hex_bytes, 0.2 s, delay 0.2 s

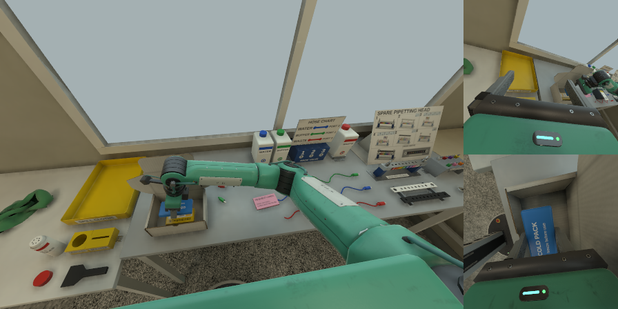R -215 556 283, -23 97 -4, -13 1 99, 58. L -621 311 118, 25 34 91, 94 -31 -14, 110. Base. Head -8 44. Camera 663, 0 70 72, 100 0 0

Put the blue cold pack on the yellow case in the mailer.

7C48099048067F77FF8C6800800800800800800000800800800800800
